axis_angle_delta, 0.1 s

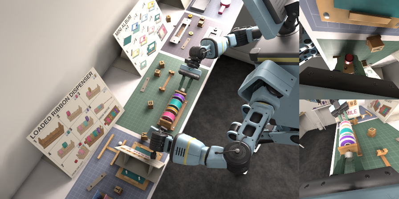R 442 282 53, -13 87 -47, 99 14 -1, 24. L 408 554 36, 29 -53 -80, 96 12 26, 25. Base. Camera 104 1071 1235, 32 -45 -84, -83 -56 -1

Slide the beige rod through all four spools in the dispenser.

right position: 0.0 0.2 0.0; gripper: 0.0
left position: -0.1 -0.1 0.2; gripper: 0.0
